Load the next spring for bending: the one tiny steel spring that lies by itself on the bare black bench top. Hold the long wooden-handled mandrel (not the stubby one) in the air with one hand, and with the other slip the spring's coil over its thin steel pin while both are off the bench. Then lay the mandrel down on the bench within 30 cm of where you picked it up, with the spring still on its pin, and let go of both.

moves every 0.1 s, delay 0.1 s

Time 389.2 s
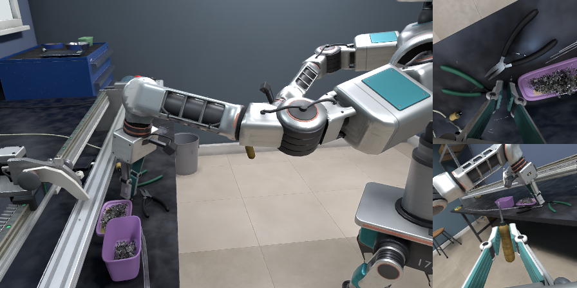C523 R521587472441518421423517561020e609554589 L443609440475596513453500412010e540558412

L500500499499500499500
L500500496499500497500
L500500494498500495500
L502500493497500494500
L503500494496500493500
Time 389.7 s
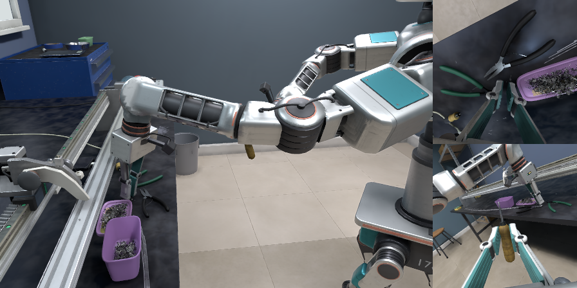C523 R521587472441518421423517561020e609554589 L443609439478597512453500412010e539556414

L503500496
L502500497498499497500e496490507
L501501498
L501501499
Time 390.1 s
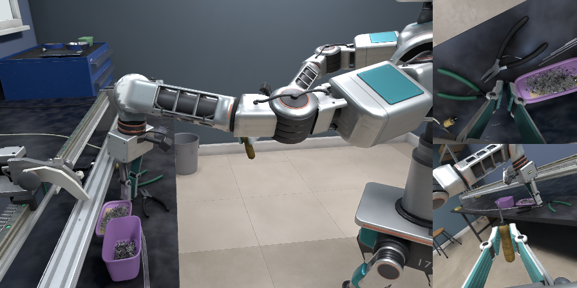C523 R521587472441518421423517561020e609554589 L444610438484598508453500412010e537553419

L500502500
L500503500
hold
hold
L500503500500500499495
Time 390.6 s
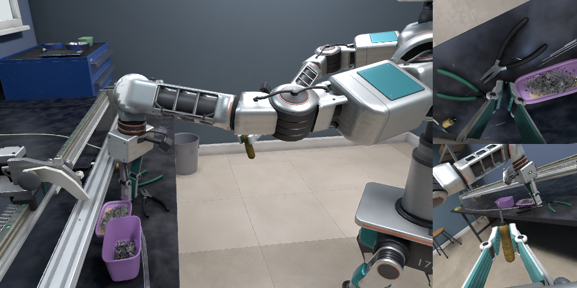C523 R521587472441518421423517561020e609554589 L444610437484598508454500411010e537552418

L500504500500500499495
L500504500500500499495
hold
hold
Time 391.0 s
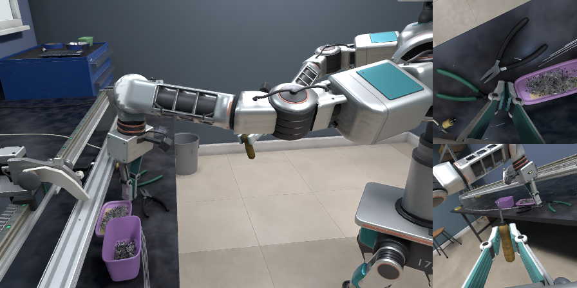C523 R521587472441518421423517561020e609554589 L444610438485598508454500411003e537552419

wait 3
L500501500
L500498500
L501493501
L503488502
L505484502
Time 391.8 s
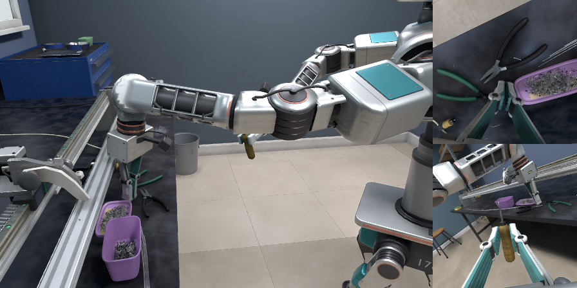C523 R521587472441518421423517561020e609554589 L444609437485599508454500411003e537552419

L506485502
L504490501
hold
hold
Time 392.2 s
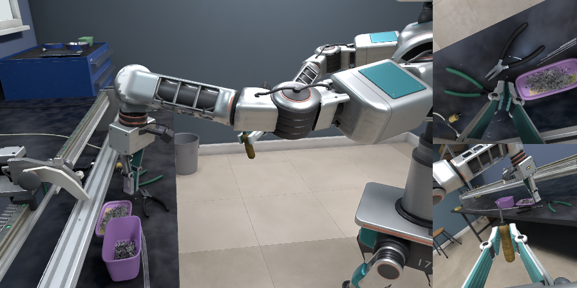C523 R521587472441518421423517561020e609554589 L445605438485599508454500411004e538550416

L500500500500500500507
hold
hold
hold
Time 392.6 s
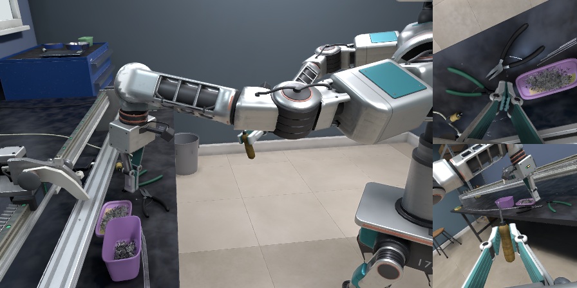C523 R521587472441518421423517561020e609554589 L446604438485599508454500411000e538550416

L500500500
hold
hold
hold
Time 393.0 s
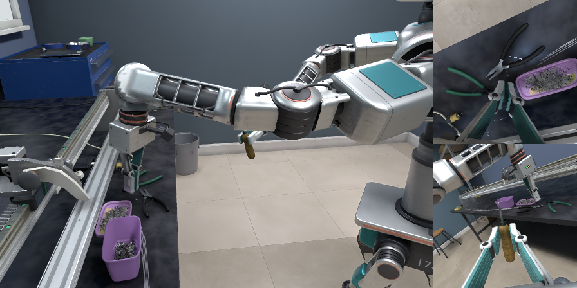C523 R521587472441518421423517561020e609554589 L446604438485599508454500411004e538550416

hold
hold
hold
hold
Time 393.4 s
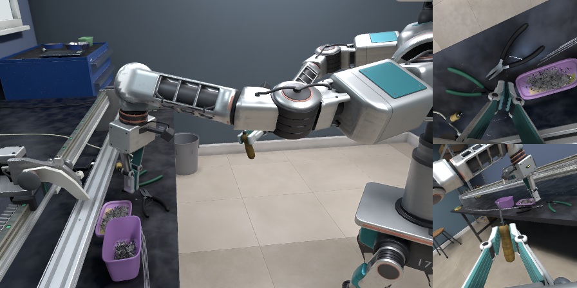C523 R521587472441518421423517561020e609554589 L446604438485599508454500411004e538550416

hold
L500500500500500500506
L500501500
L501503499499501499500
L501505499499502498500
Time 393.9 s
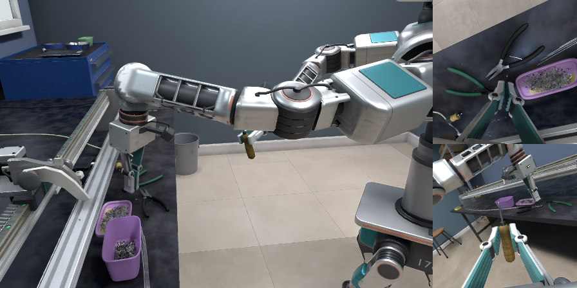C523 R521587472441518421423517561020e609554589 L446604438485599508454500411004e538550416

L502506499498502497500
L502507499498502497500
L502508498498502497500
L501509498
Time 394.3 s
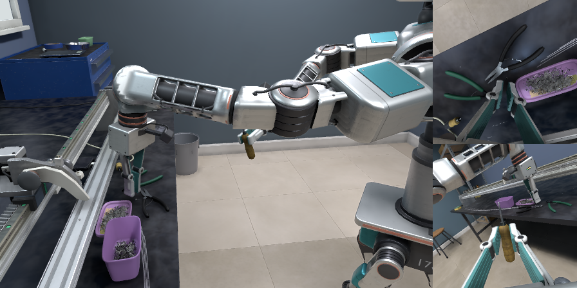C523 R521587472441518421423517561020e609554589 L446606438488599506452500412010e537550419

L500509499
L500509500e500500500
L500508500
L500506500
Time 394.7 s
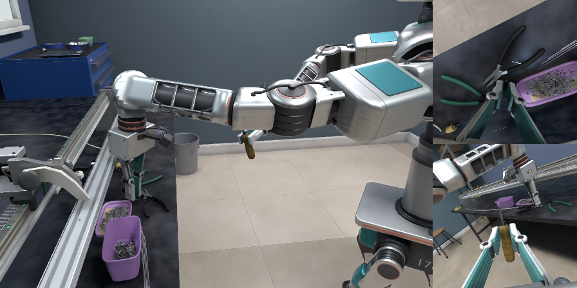C523 R521587472441518421423517561020e609554589 L446609438489599506451500413010e536550420

L500504500
hold
L500504500
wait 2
L500504500500500500495
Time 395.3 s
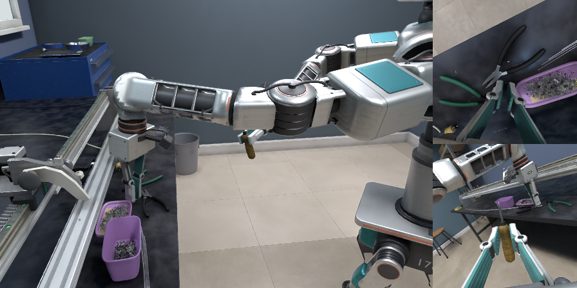C523 R521587472441518421423517561020e609554589 L446610437489599506451500413010e536550420

L500504500500500500495
L500504500500500500495
hold
hold
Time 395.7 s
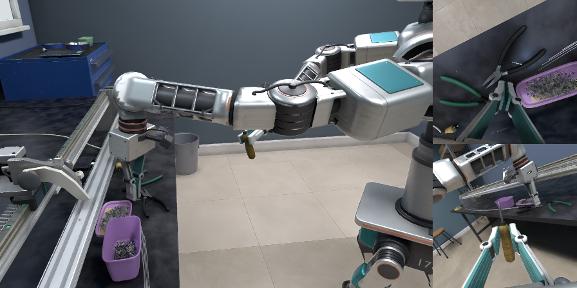C523 R521587472441518421423517561020e609554589 L446610438489599506451500413002e536550420

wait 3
L500503499
L500502500
L500499500
L500495500
L501490500
L502486500
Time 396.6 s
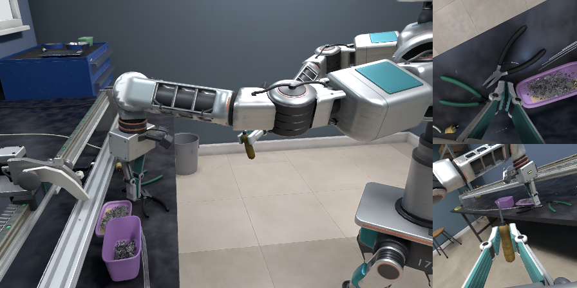C523 R521587472441518421423517561020e609554589 L446610438489599506451500413002e537550420

L504486500
L505489501
L504493500
hold
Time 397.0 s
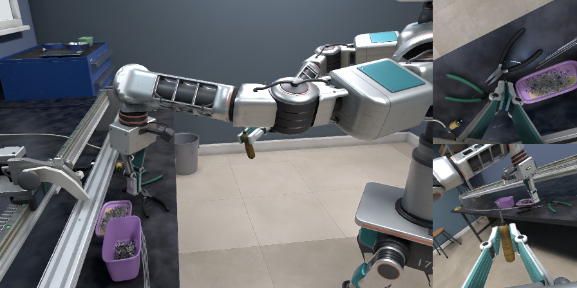C523 R521587472441518421423517561020e609554589 L447605438489599506451499413002e537548418

hold
hold
hold
L504496502500500499500
L509491505501500498500
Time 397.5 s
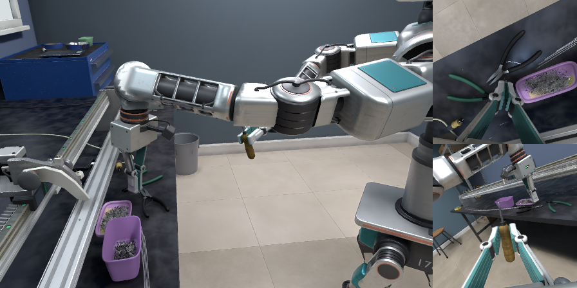C523 R521587472441518421423517561020e609554589 L448604438489599506451500413002e537548417

L516482509502499497500
L524473512502498496500
L532464516503498495500
L539459520503498494500
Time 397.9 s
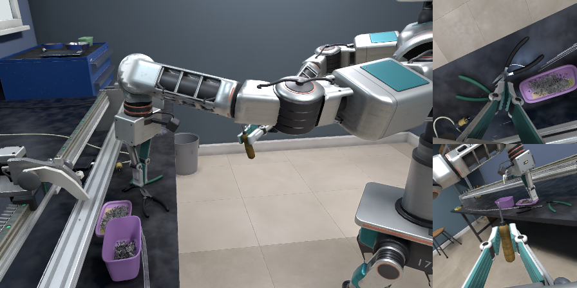C523 R521587472441518421423517561020e609554589 L452599440491599507452502412002e538547413

L543457522504498493500
L547458524504497492500
L550462525504497492500
L552466527504497492500
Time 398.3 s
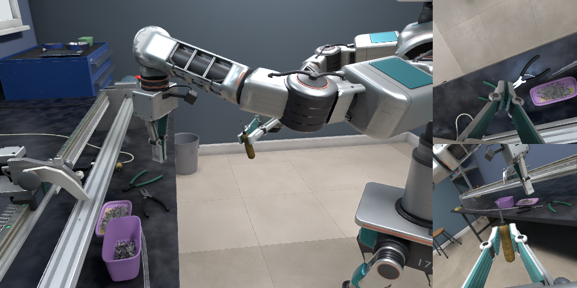C523 R521587472441518421423517561020e609554589 L465586446497599510454508411002e541542406

L554470528504497492500
L556472529504498492500
L557473530504498493500
L557473530504498493500
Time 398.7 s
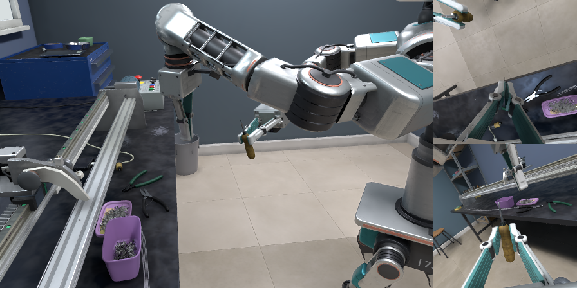C523 R521587472441518421423517561020e609554589 L482575455504599514458514410002e544540400

L555474529504498493500
L553477527504498493500
L546484524503498494500
L539491520503498495500
